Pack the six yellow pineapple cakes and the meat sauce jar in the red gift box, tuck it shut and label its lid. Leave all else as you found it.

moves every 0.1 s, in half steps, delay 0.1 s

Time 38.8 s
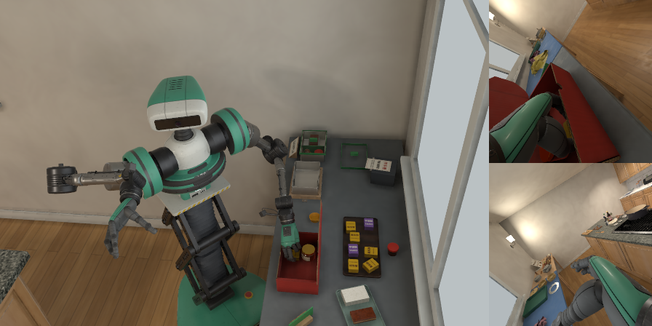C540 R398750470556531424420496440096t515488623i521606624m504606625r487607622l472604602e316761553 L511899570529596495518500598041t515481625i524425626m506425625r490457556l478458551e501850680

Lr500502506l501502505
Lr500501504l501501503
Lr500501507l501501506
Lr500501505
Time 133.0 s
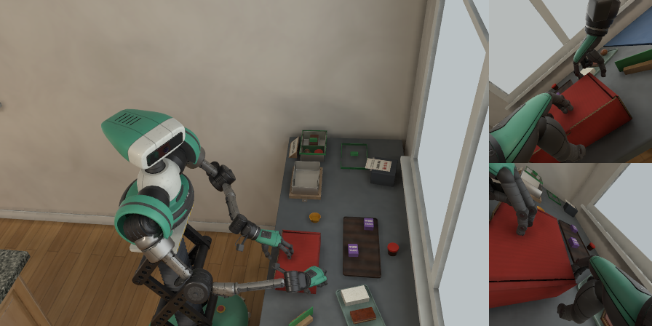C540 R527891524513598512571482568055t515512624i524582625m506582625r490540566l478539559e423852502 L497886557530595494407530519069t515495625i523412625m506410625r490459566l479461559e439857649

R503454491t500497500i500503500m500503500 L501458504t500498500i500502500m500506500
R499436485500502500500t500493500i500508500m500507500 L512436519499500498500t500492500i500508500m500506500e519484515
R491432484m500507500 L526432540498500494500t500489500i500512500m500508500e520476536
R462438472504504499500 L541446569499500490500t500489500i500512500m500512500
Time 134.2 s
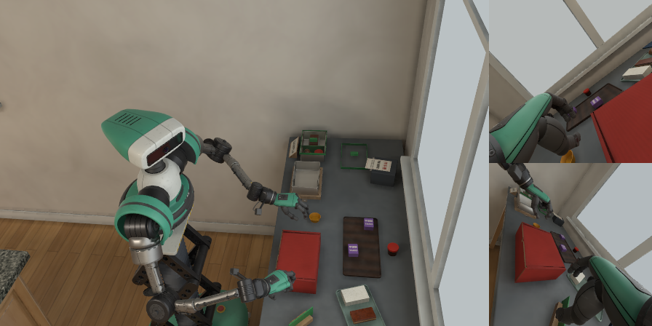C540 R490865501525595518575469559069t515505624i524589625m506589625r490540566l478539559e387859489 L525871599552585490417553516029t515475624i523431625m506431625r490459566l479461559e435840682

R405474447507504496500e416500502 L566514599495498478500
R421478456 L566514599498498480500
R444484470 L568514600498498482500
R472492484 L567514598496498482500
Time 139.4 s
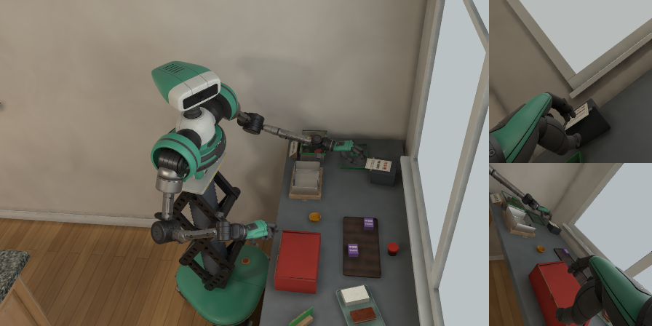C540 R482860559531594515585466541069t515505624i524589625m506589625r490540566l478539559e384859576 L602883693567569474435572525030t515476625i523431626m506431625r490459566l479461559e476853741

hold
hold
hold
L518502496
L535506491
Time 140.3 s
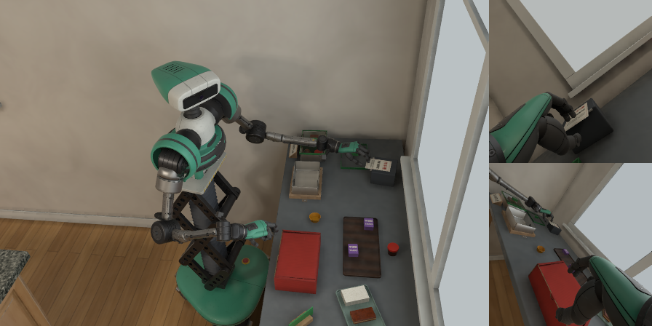C540 R482860559531594515585466541069t515505624i524589625m506589625r490540566l478539559e384859576 L610885691567569474435572525027t515475625i523433626m506432625r490459566l479461559e482855724

L517500494t500495500i500506500m500505500
Lt500495500i500506500m500505500
Lt500495500i500506500m500505500
L500498500t500495500i500506500m500505500
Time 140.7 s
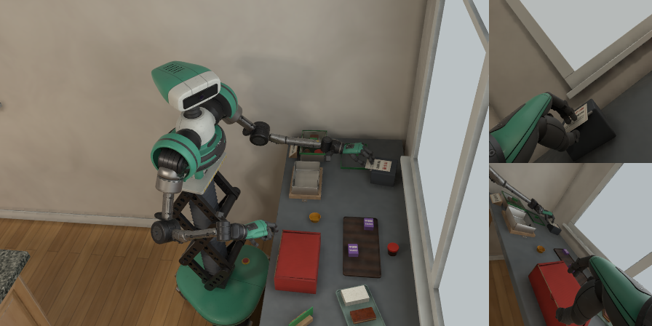C540 R482860560531594515585466541069t515505624i524589625m506589625r490540566l478539559e384859576 L613885690567569475435572524015t515469625i524439626m506438625r490459566l479461559e484854722

Lt500495500i500506500m500505500
Li500501499m500505500
L500502500t500497499i500503499m500501500
Lt500492497i499505498m500502498r500500499l500500499
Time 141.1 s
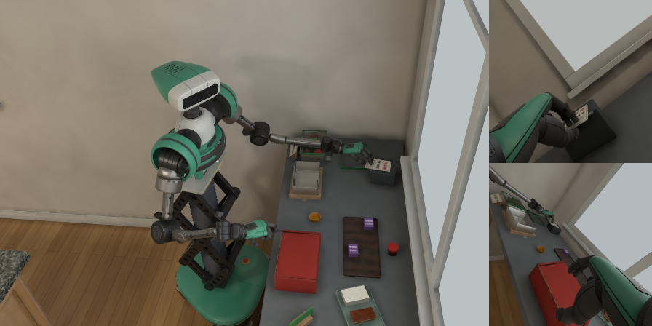C540 R482860560531594515585466541069t515505624i524589625m506589625r490540566l478539559e384859576 L613885690568569475435572524006t515465625i524444626m507443626r490459566l479461559e484854722

Lt501487496i498508498m499505497r500500497l500500497
Lt501486495i498509497m499507496
Lt501488496r500500497l501500497
Lt501491497i498510496m500507497r500500497l501499498
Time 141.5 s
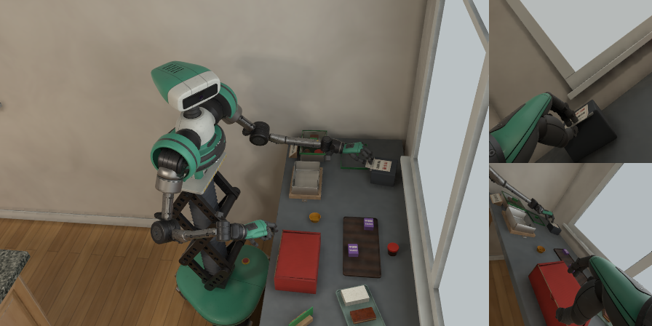C540 R482860560531594515585466541069t515505624i524589625m506589625r490540566l478539559e384859576 L613884690568569474436573524000t515459623i524444626m506443625r490460563l479461557e484854722

Lt501493498l501499498
Li498510496r499500497l500500498
Lt501492497l500500498
Lr500499497l500500498
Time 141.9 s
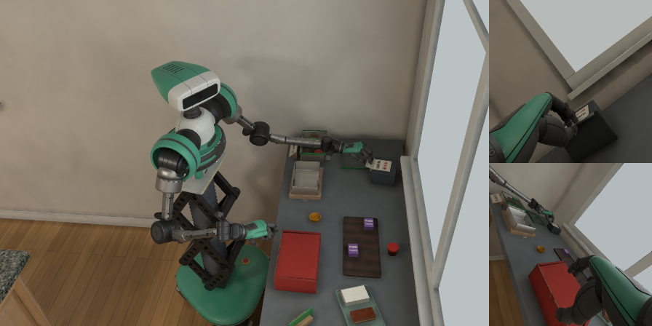C540 R482860560531594515585466541069t515505624i524589625m506589625r490540566l478539559e384859576 L613884690568569474436573524000t515460623i524445626m506444624r490460560l479460554e484854722

Le502494514
L500508500r500499498l500499498e505492523
Le507490527
hold
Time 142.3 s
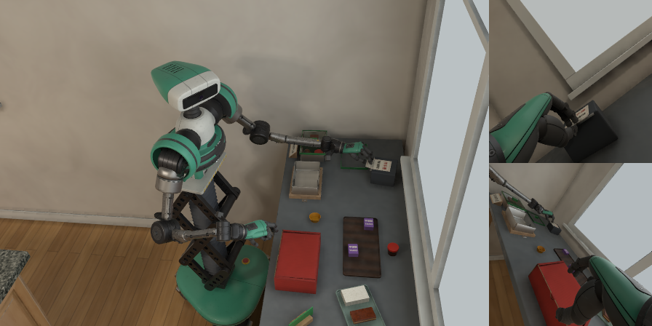C540 R482860560531594515585466541069t515505624i524589625m506589625r490540566l478539559e384859576 L613884690568569474436573524000t515459623i524445626m506444624r490459557l479459552e485853725

Lm499505498r500499499l500499499e506490519
Rt500503500i500498500m500498500 L498506501
R508500506t500506500i500495500m500495500 L497498503
R516502512 L495486504
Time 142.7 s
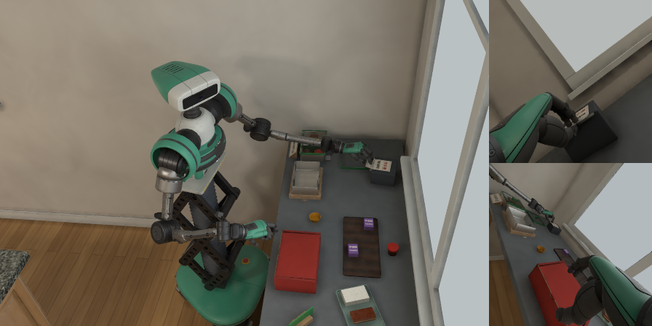C540 R482860560531594515585466541069t515505624i524589625m506589625r490540566l478539559e384859576 L613884689568569474435572524000t515459623i524445625m506444624r490458556l478458551e486851727

R527502519500498500500t500505500i500495500m500495500 L491472505
R533500523499496498500t500504500i500495500m500495500 L487462506i498510496r499499500
R538500528501492497500t500504500i500495500m500495500 L487452504
R543504530501490497500t500504500i500495500m500495500 L487444500i498507498
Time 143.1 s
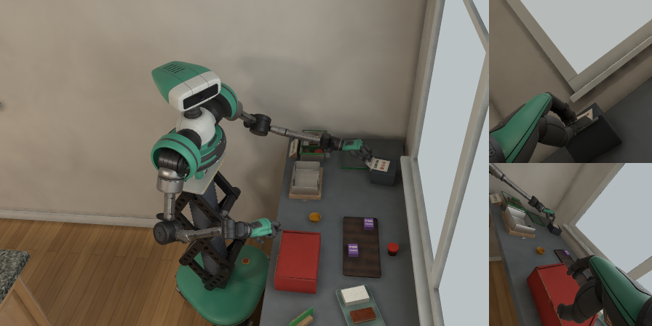C540 R488860563531594515584466542054t515513624i524581625m506582625r490540566l478539559e388859575 L611878690567569475435572524000t515459623i524449624m506446624r490457556l478458551e486847739

R548504531501488497500t500504500i500495500m500495500 L480434483499500498500t501492497i498506498e503458562
R550504532501486497500t500504500i500495500m500495500 L466432465499502496500e496466552
R548504531501486497500t500504500i500495500m500495500 L443442441498502494500
R546504531503486497500t500504500i500495500m500495500 L430456426498502492500
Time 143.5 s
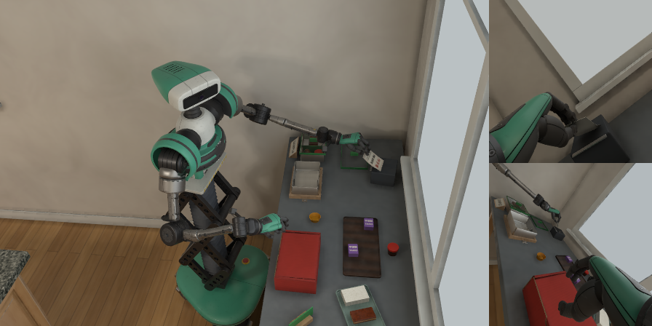C540 R497861569531593519580464548044t515517624i524576626m506576625r490540566l478539559e395859574 L607867687568568474436573524000t515459623i523449625m506446624r490457556l478458551e486841748

R546504531503484497500t500504500i500495500m500495500 L420472416498502492500
R548502531503484497500t500504500i500495500m500495500 L422476416497502490500
R550502530501484497500t500504500i500495500m500495500 L422480416497502490500e474532485
R550504530501484496500t500504500i500494500m500495500 L422480416494502489500e477534480
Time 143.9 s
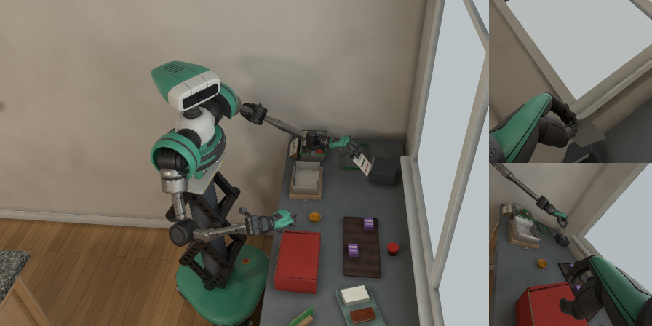C540 R508862576530592525573462557032t515522624i524569626m506569625r490540566l478539559e407858572 L590860670572563472441577523000t515459623i523449625m506446624r490457556l478458551e480846748

R548504531503484495500t500504500i500494500m500495500 L420482416494502489500e477534474
R546504531503484497500t500505500i500494500m500495500 L420484415497502490500
R546502531501484497500t500505500i500494500m500495500 L420482415497502490500
R548504531501486497500t500505500i500494500m500495500 L420486415497502490500
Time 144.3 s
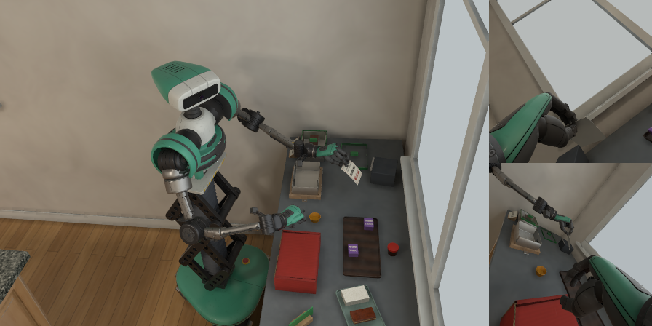C540 R516863582529591529566459563022t515526624i524562626m506563625r490540566l478539559e415857573 L576856655576558470446581521000t515459623i523449625m506446624r490457556l478458551e476851744

R550504530501488497500t500505500i500494500m500495500 L420486415496502489500e474536452
R548504531501488497500t500505500i500494500m500495500 L420486415494502489500i498507497m500503499
R548504531501490497500t500505500i500494500m500495500 L420486415495502491500
R546502531501492497500t500505500m500495500 L420488416498500492500
